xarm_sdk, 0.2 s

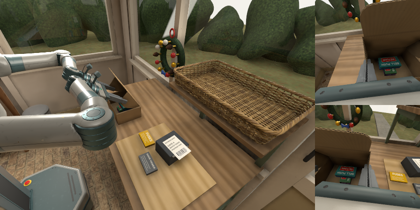R 657 -123 153, 80 -7 -60, -10 -99 -2, 2. L 662 86 125, 80 -3 -59, -3 -100 2, 2. Base. Camera 427 -770 642, 46 64 -61, 83 -56 3
right.set_servo_cartesian([657.1, -122.5, 152.7, -178.0, -53.2, -7.5])
right.set_gripper_position(13)
left.set_servo_cartesian([661.6, 85.9, 124.9, 178.3, -53.5, -0.2])
left.set_gripper_position(15)
base.move(0.0, 0.0, 0.0)

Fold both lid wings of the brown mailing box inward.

right.set_servo_cartesian([651.6, -124.4, 146.7, -180.6, -56.0, -2.7])
right.set_gripper_position(0)
left.set_servo_cartesian([658.4, 89.0, 120.7, 180.9, -56.1, -5.1])
left.set_gripper_position(0)
base.move(0.1, 0.1, 0.0)
